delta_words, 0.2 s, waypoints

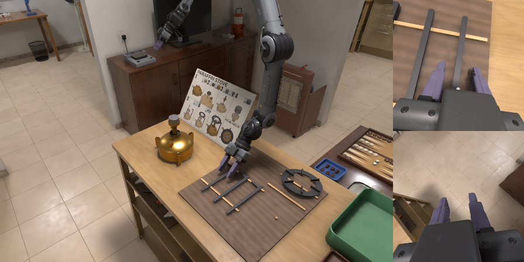R -259 541 1623, -64 76 -4, -7 0 100, 36. L 104 814 818, -54 72 -44, -63 0 78, 44. Base. Camera 854, -1 59 81, 100 2 0

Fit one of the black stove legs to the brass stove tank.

R right 0 L left 6 down 10 near 5 tipaway 0 close 11
